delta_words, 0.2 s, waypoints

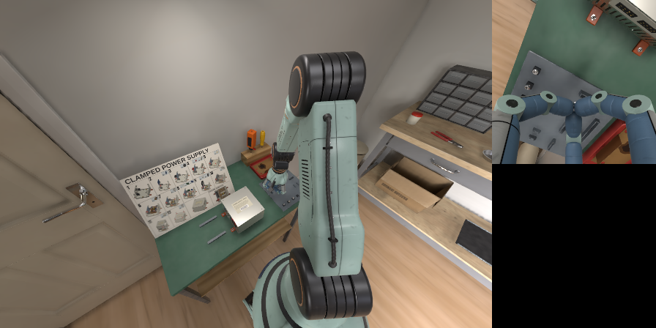R 142 679 464, 1 100 -1, -56 1 83, 3, tips 0 -10 132, 8 5 132, -9 5 132. Base. Camera 769, 0 73 68, 100 0 0

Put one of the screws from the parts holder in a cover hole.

R left 48 up 13 near 7 tipaway 0 close 3t500501499i496498497m503499498 B500500500
